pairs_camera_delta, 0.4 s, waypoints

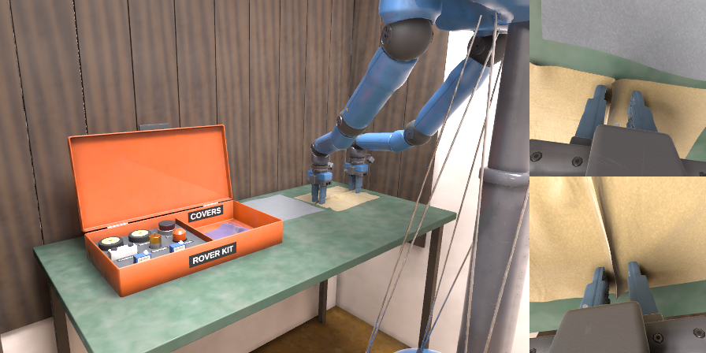R 413 60 1768, -1 97 24, -66 -19 73, 25. L 225 98 1609, -1 97 24, -66 -19 73, 28. Base. Camera 492, 1 -97 -24

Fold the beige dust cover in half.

R: position x=+0 y=+2 z=+1 grip=-6 | L: position x=+0 y=+3 z=+1 rotation rx=+0.0 ry=+0.1 rz=-0.1 grip=-6 | base forward=+0 left=+0 turn_left=+0.0
